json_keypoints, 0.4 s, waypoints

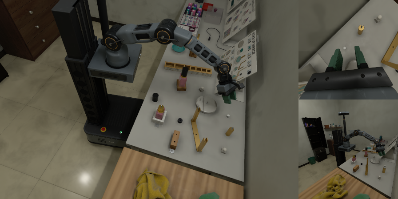R 742 -205 947, 47 -43 -77, -68 -74 0, 36. Base. Camera 366 -922 1777, -6 60 -80, 99 16 5
{"arm": {"points": [685.4, -153.2, 1039.3, 760.9, -184.5, 947.2, 723.3, -225.5, 947.1]}, "base": [0.0, 0.0, 0.000]}

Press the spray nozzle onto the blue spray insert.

{"arm": {"points": [708.4, -157.2, 950.9, 796.7, -170.9, 866.2, 771.4, -219.7, 865.6]}, "base": [0.1, 0.0, 0.000]}
